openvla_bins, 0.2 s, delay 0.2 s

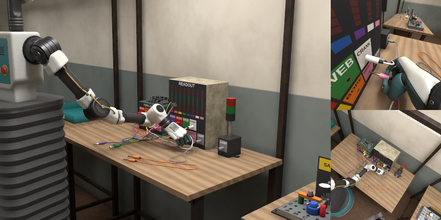R 105 174 1884, 38 79 49, 64 16 -75, 2, tips 18 34 106, 20 57 108, 7 45 63, -10 43 55, -22 42 51. Base. Camera 1435, 0 -98 -21

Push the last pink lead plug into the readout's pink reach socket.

128 125 129 128 128 128 0 128 130 127 128 126 127 128 128 128 128 128 128 128 128 128 128 128 128
